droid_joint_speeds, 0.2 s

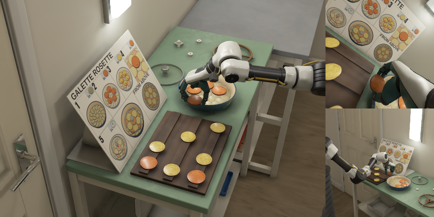R joints 12 39 88 23 -68 27, 490 -512 79, -1 0 -100, 90 -44 -1, 47, tips 15 16 124, 23 78 125, 6 77 125, -10 43 56, -22 42 51. Torso joints 430. Base. Camera 694 721 1033, -6 -78 -63, -100 7 0

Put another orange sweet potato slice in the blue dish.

[-0.18, 0.45, -0.34, 0.47, 0.45, -0.11, 0.66, 0.000, 0.000, 0.000, 0.000, 0.000, 0.000, 0.000, 0.000, 0.000, 0.000, 0.000, 0.000, 0.000, 0.000, 0.000, 0.000, 0.000, 0.000, 0.00]
